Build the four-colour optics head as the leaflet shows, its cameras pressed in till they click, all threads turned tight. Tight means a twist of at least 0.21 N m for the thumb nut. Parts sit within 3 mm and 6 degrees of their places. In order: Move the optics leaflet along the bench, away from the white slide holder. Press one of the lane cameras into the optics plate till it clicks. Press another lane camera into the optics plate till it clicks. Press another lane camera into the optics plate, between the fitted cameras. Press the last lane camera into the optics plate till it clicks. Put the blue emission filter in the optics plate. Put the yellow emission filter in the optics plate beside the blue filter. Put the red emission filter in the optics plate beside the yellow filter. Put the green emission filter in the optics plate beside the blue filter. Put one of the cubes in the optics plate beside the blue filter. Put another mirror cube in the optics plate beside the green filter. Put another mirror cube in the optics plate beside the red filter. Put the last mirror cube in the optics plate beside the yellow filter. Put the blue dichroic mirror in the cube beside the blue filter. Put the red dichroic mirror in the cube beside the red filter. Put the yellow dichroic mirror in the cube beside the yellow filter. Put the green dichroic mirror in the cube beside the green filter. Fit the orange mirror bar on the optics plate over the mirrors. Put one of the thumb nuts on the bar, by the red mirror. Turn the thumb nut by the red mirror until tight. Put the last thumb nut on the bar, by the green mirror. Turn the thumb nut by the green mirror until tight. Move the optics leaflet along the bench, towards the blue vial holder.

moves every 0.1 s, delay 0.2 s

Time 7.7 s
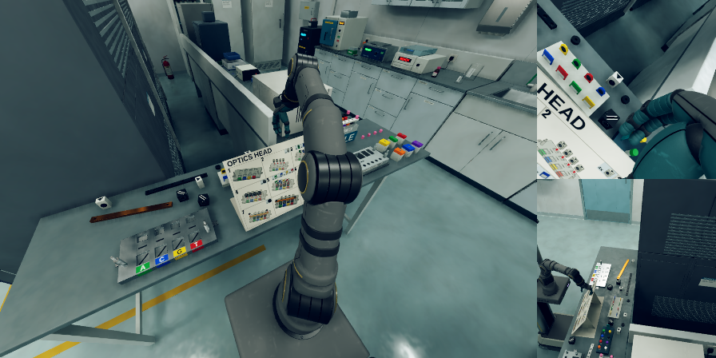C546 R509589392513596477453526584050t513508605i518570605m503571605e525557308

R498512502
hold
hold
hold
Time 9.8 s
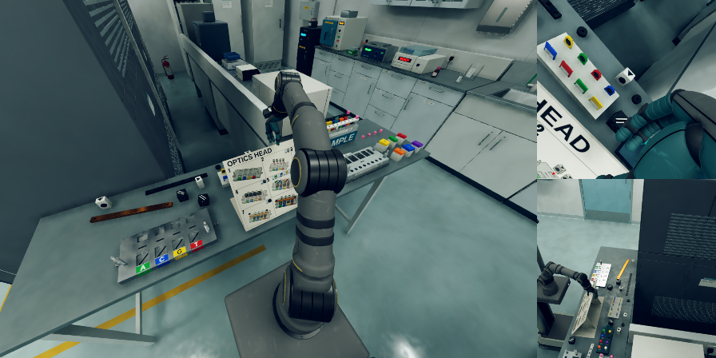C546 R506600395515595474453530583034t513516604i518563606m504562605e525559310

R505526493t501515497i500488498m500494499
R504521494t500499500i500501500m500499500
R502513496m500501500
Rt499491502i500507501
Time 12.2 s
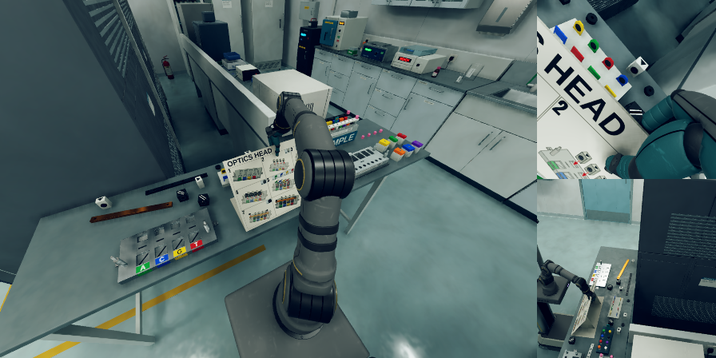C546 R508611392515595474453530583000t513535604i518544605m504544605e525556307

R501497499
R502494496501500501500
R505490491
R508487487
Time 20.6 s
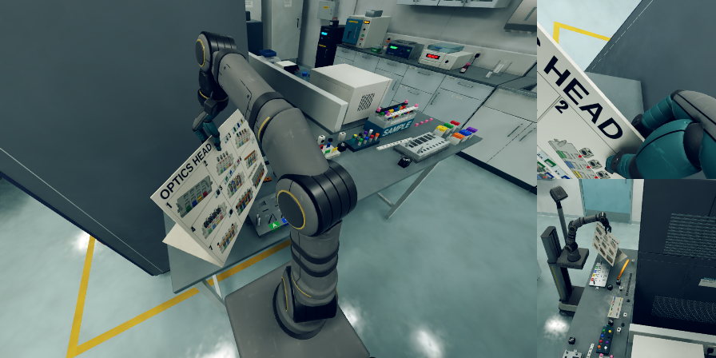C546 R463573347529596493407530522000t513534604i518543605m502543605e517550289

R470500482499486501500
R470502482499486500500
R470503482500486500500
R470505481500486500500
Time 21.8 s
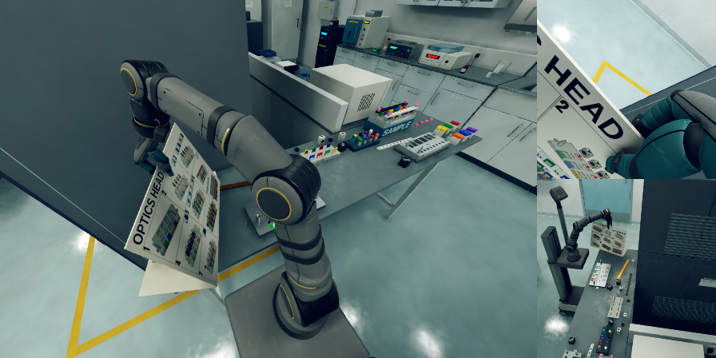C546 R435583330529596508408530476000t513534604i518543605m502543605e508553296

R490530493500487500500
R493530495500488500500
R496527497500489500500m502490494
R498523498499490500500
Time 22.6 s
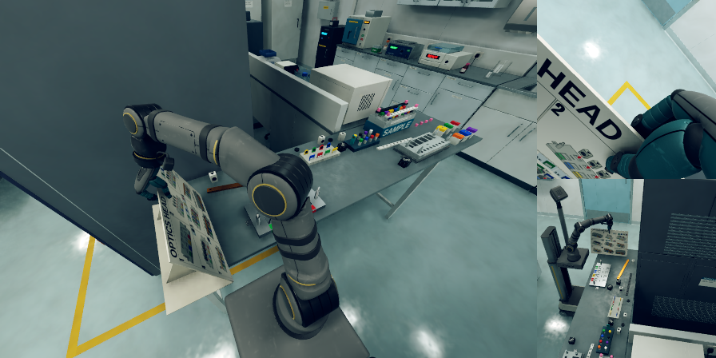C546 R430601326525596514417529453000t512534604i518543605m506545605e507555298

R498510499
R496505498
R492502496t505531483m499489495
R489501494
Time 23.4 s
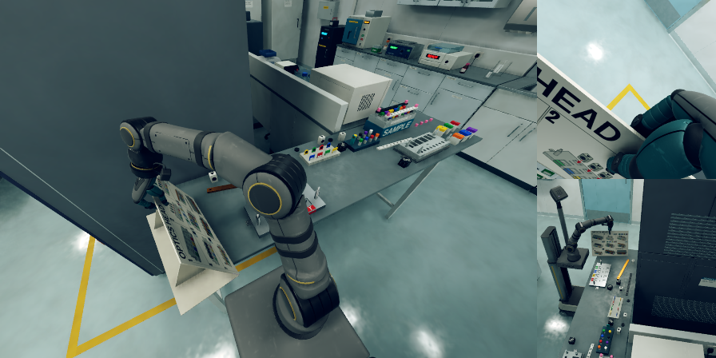C546 R424606323526595515418530452000t512534604i518543605m506545606e504556300

R487508493t506531482i498479488
R489508494
R491508495
R493507497
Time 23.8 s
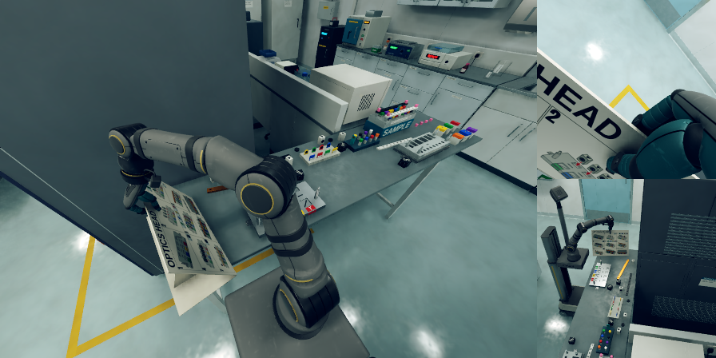C546 R420609321526595515418530452000t512534604i517543605m506545606e501558301

R495504498
Rm498488494
hold
hold
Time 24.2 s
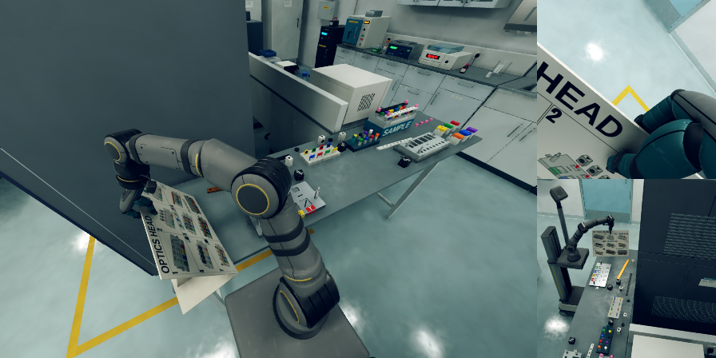C546 R417611320526595515418530452000t512535604i517543605m505545606e499559302

Rt505524489i499483492m500491495
Rt502508497i500494498m500497498
Rt500499500i500501500m501500500
Rt500499500m501501500
Rt500498500i500501500m501502500
Rt500498500i500502500m501502500
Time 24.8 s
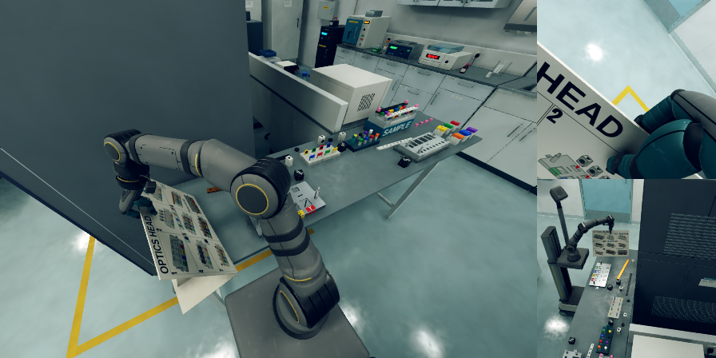C546 R417611320526595515418530452001t511533604i517545606m505547606e499559302

Rt501495499i500506499m500506499
Rt501489500i500512499m499510499
R501500501t501485500i500516499m499514499
Rt501485501i500515501m499514500
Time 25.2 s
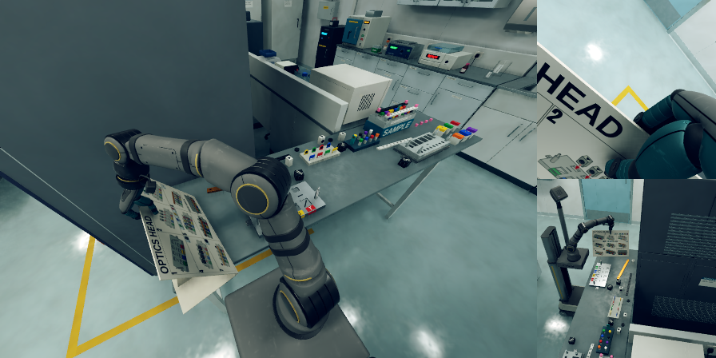C546 R417611320526595515418530452015t512526604i517553605m505554605e499559302

Ri500510500
Rm499505500
Ri500502500
hold
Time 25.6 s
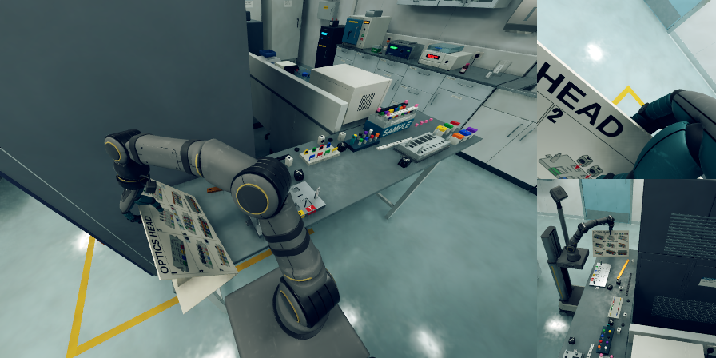C546 R417611320526595515418530452039t513514605i517565605m504566605e499559302

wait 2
R501498500
R499492500
R497484499500500501500
R495476498
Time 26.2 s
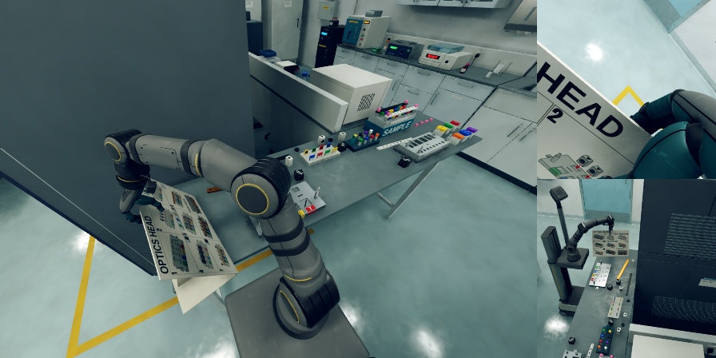C546 R417610320526596515418530452040t513513605i517566605m503566605e499559302

R493470497
R492467496
R493469497
R496478498
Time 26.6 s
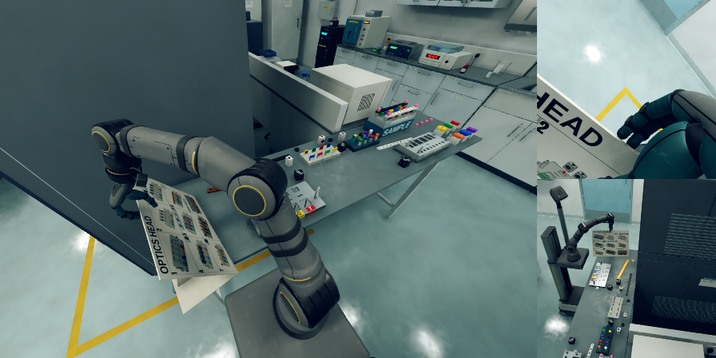C546 R415601319525596515417529452040t513513605i517566605m503566605e496560301

hold
hold
hold
hold
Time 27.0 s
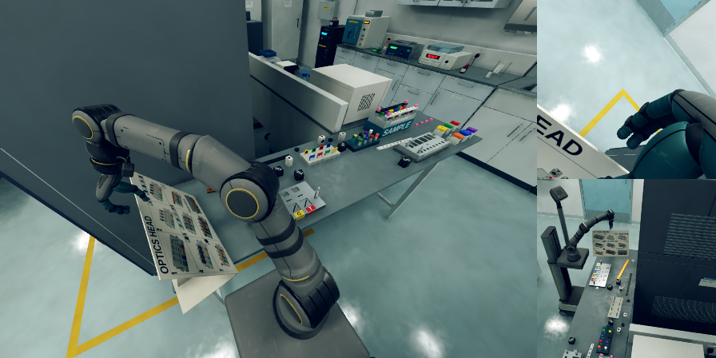C546 R414596318525596515417529452040t513513605i517566605m503566605e494561301

Rt500499500i500501500m500499500
Rt500494501i499507501m500491496
Rt500486501i498515501m501478483
Rt500480499i496520499m501473467
Rt500482497i496516497m501480463
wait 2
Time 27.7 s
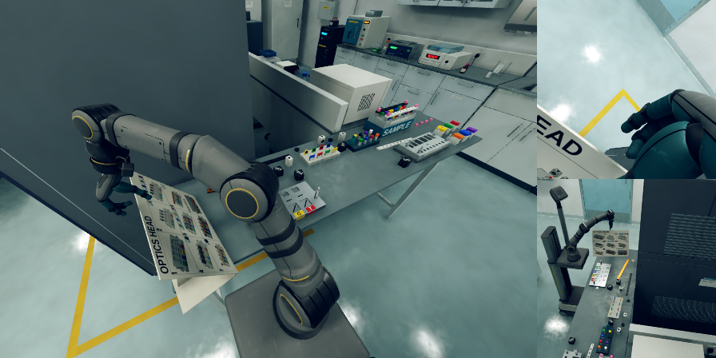C546 R414596318525596515417529452051t513498605i515583606m504541582e494561301

Rm501500495
Rt500499500
Rm500500499
hold
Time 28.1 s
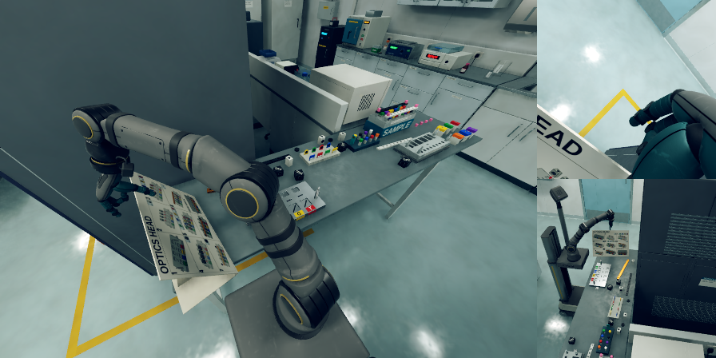C546 R414596318525596515417529452061t513489603i513589604m505537562e494561301

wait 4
R500491501500501500500
R502483503500502500500
R507482513500506501500
R514488526499511502500
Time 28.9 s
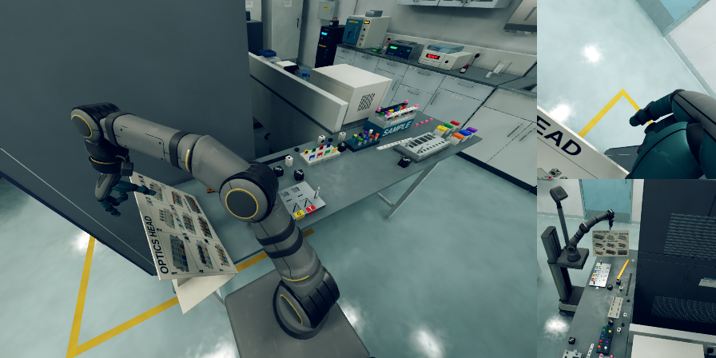C546 R414594318525596515417529452061t513489603i513589604m505537563e493562301

R521497541499517503500
R526505550498521504500t500508502i500492502
R529511555498523504500t500513502i500486502
R530514556499524504500t500516501i500484501
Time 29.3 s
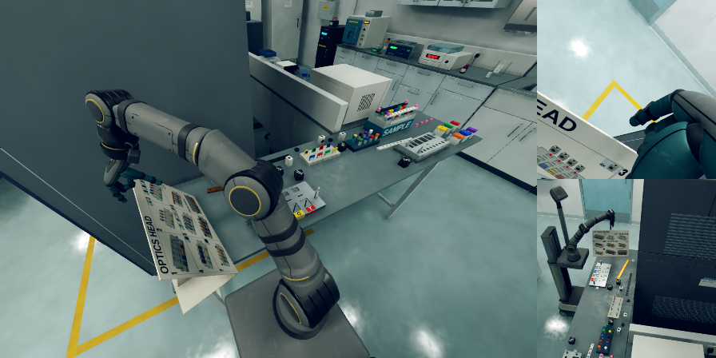C546 R420592331524597508408526469056t513492604i513585605m505537563e498560303

R530516556500524505500t500512500i500488500e523495509
R529517556500524505500t500509500i500490500
R530518556500524505500t500505500i500495500
R529518556500524505500t500505500i500495500
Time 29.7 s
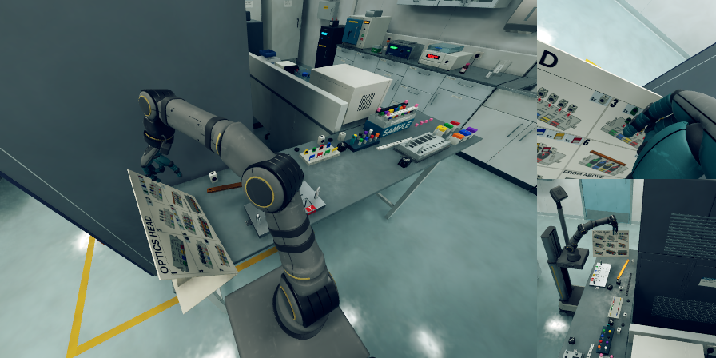C546 R429598349520598501402520495033t513507605i513569605m505537563e505559305

R529518556501524504500
R529517555501524504500
R530518555501524504500t500502500i500496500
R530518555502524504500t500511498i501487498m500500498
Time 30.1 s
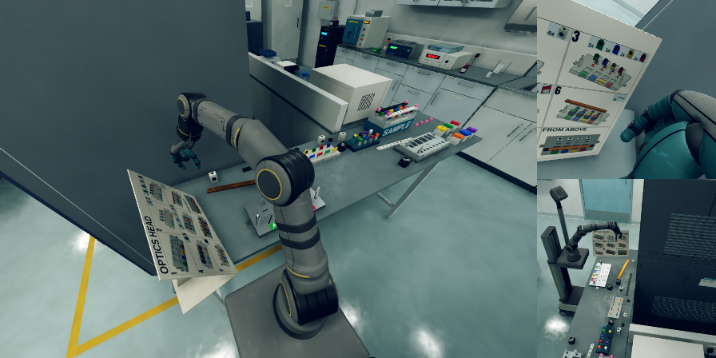C546 R438604368515599496404515523027t513511605i513566605m505537563e510559309

R530518555502525504500t500501500i500498500m501500500
R529518555503525504500i500503500
R529518554503524504500t500496501m500500501
R529518554503524504500t500498500
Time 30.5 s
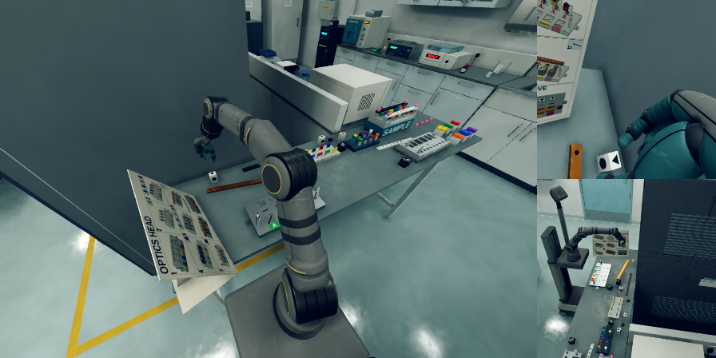C546 R446609384510599495412511546021t513515604i513561605m506537562e511562313

R529518554504524504500
R529518554504524504500
R529518554504524503500
R527517552504523503500
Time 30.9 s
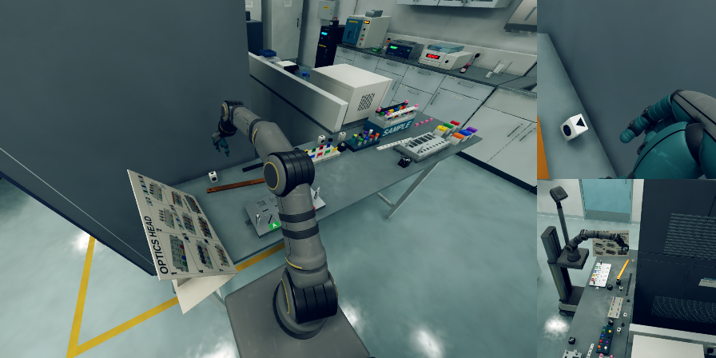C546 R455615402504600496428505569025t513513604i513565605m505537562e512567319

R523515545504520502500
R518511534503515501500
R511507521502509501500
hold
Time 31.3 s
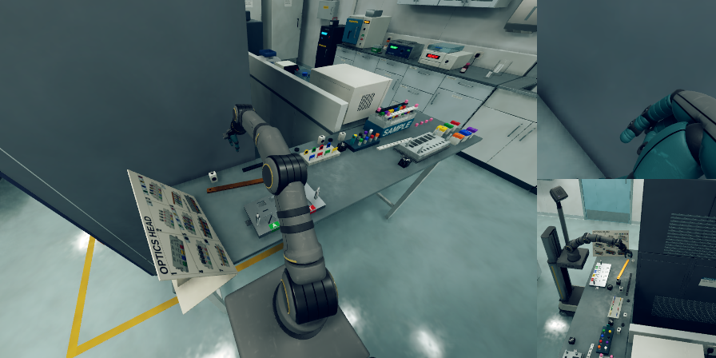C546 R464621418500600499447501585025t513513604i513565605m505537562e510575325

R501501503501502500500
hold
R500499500
hold
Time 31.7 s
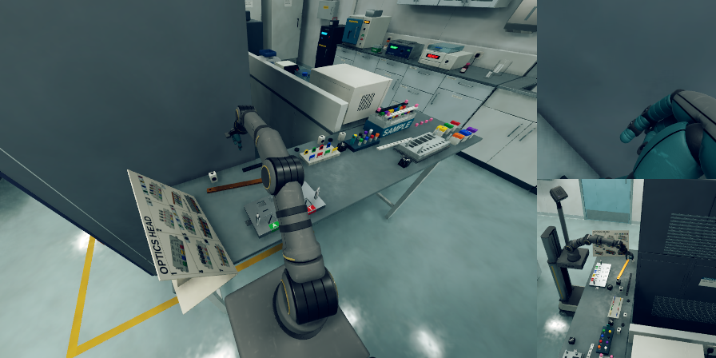C546 R464622420500600500449500586025t513513604i513565605m505537562e509576326

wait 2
B500498500
B501493500
B501485500
B502477500
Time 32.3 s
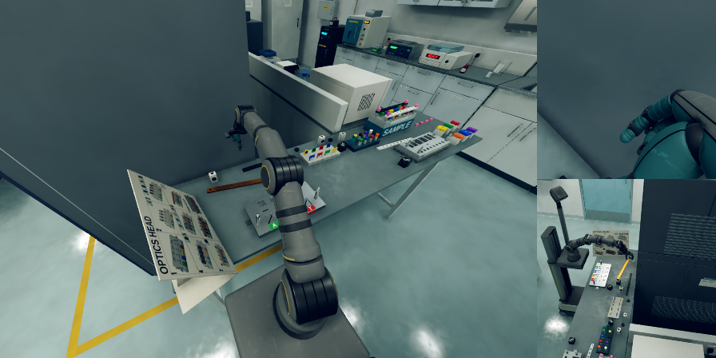C546 R464621420500600500449500586025t513513604i513565605m505537562e510576327

B502469500
B503462500
B503455500
B504448500
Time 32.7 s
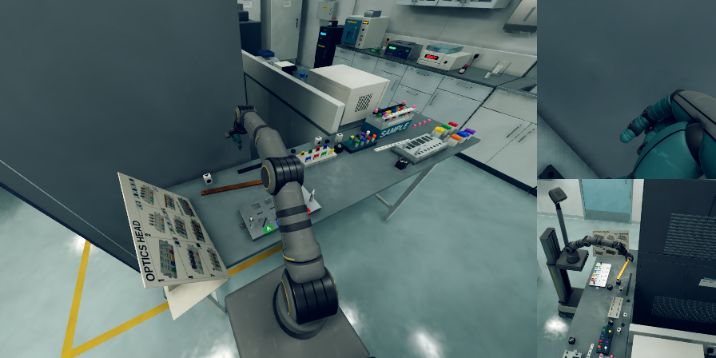C546 R464621420500600500449500586025t513513604i513565605m505537562e510576327

B504442500
B504438500
B505434500
B505430500
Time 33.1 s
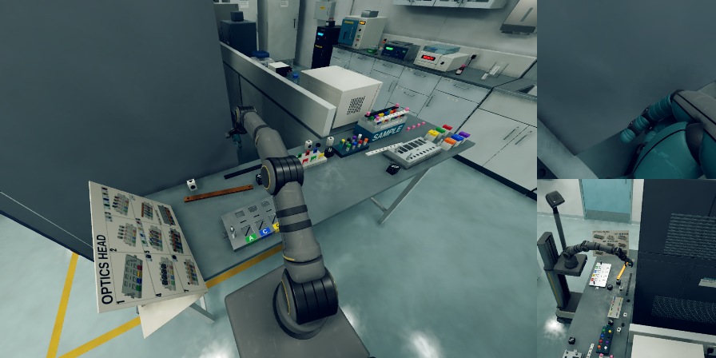C546 R464621420500600500449500586025t513513604i513565605m505537562e512576328

B505428500
B505426500
B506425500
B506426500
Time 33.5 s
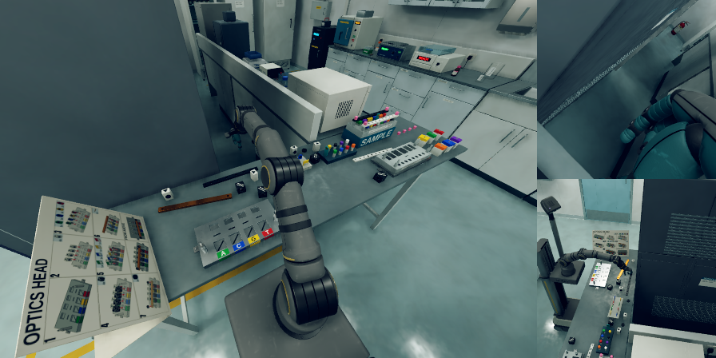C546 R464621420500600500449500586025t513513604i513565605m505537562e513576328

B506427500
B505429501
B505432501
B504436500
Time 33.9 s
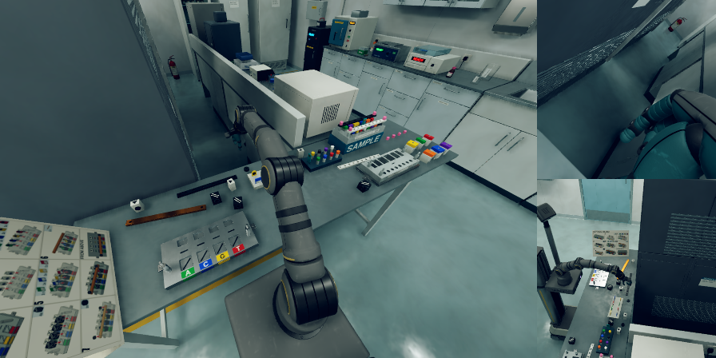C546 R464621420500600500449500586025t513513604i513565605m505537562e512576328

B504440500
B504446500
B504452500
B503459500
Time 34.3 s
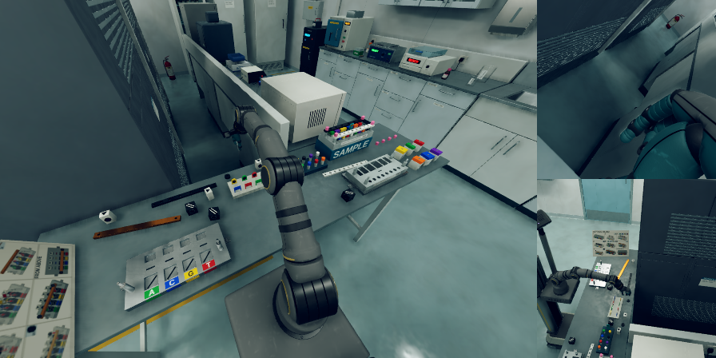C546 R464621420500600500449500586025t513513604i513565605m505537562e511576328

B502466500
B502473500
B502481500
B501490500
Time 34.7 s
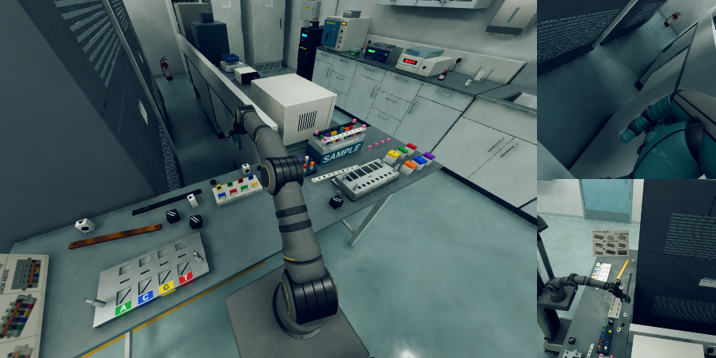C546 R464621420500600500449500586025t513513604i513565605m505537562e509576326

hold
hold
hold
hold
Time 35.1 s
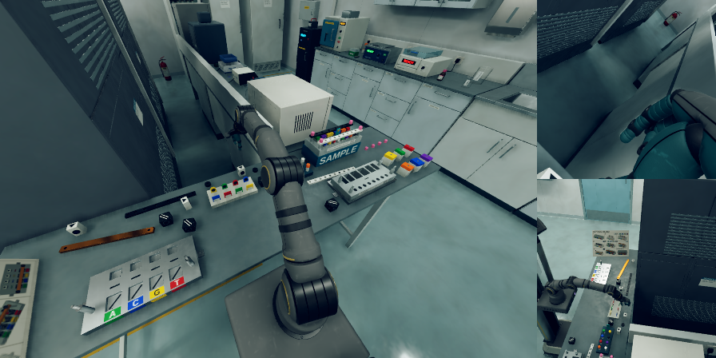C546 R464621420500600500449500586025t513513604i513565605m505537562e509576326

hold
R500503500e500504500
R500510500e500511500
R500520500e500519500
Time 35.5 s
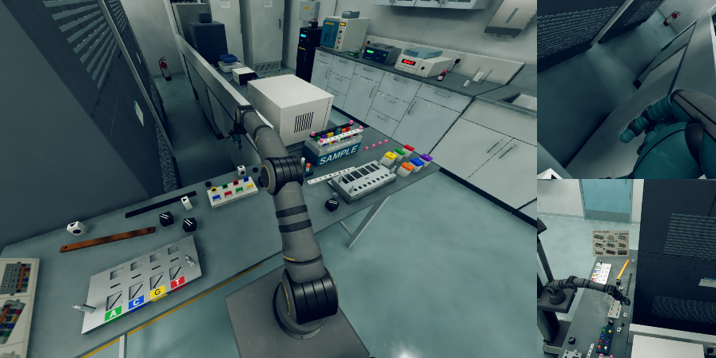C546 R464621420500600500449500586025t513513604i513565605m505537562e509576326

R501528500e500524500
R501532500e500526500
R501531500e500527500
R500529500e500527500
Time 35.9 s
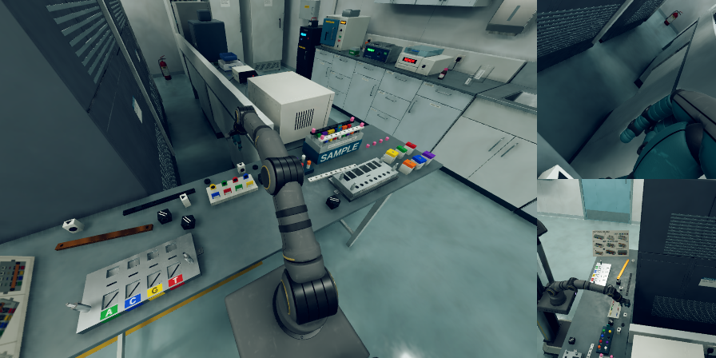C546 R464623420500600500449500586025t513513604i513565605m505537562e509575326

R500527500e500527500
R500525500e500527500
R501524500e500527500
R501520500e500528500
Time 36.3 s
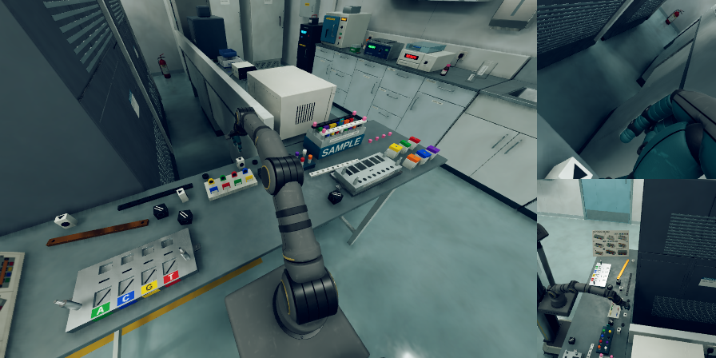C546 R464623420500600500449500586025t513513604i513565605m505537562e509575326

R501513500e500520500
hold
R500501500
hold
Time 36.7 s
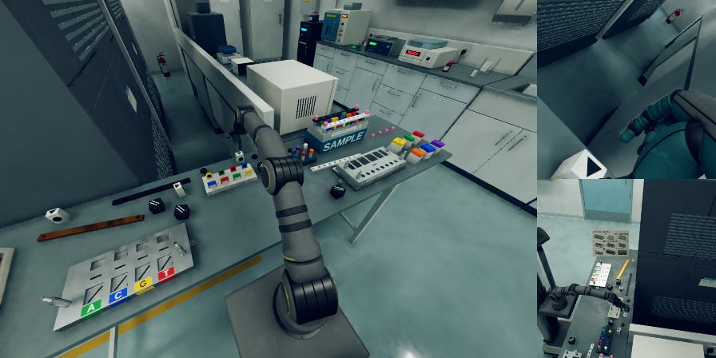C546 R464621420500600500449500586025t513513604i513565605m505537562e509576326

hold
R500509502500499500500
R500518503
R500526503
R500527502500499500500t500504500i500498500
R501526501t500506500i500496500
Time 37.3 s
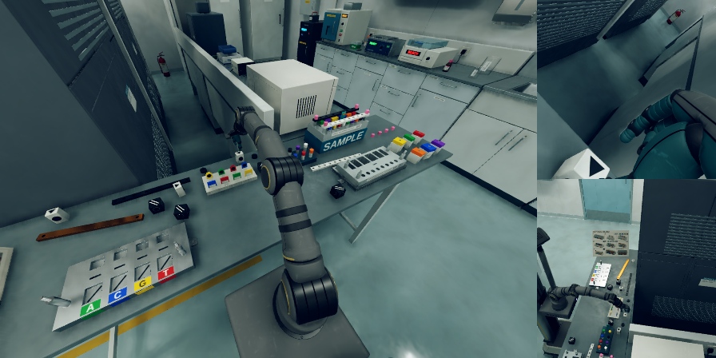C546 R464626421500600500449500586025t513513604i513565605m505537562e509577327

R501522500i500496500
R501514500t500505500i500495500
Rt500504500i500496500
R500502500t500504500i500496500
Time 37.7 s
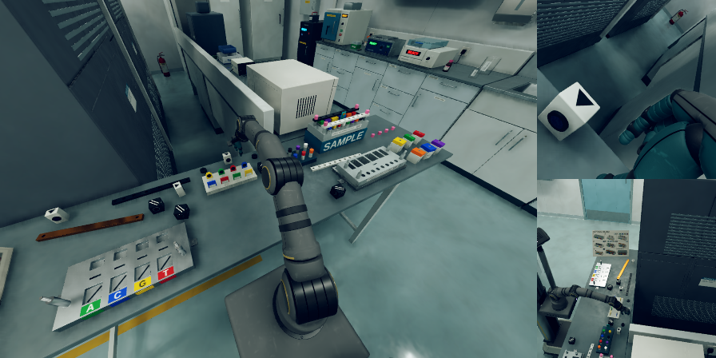C546 R464633421500600500448500585018t513518604i513562605m505537562e510579328

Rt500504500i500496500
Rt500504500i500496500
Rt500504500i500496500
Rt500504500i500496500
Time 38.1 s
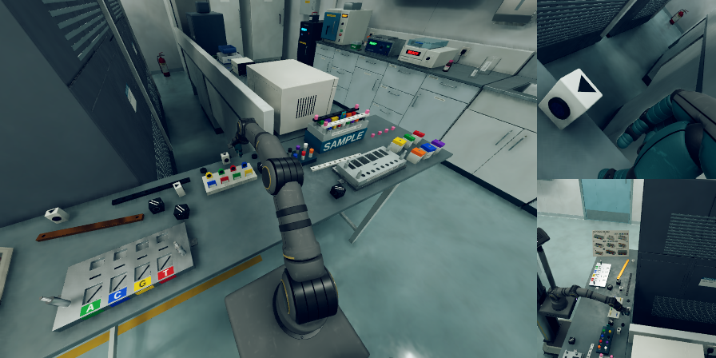C546 R464634421500600500448500585012t513522604i513557605m505537562e510579328

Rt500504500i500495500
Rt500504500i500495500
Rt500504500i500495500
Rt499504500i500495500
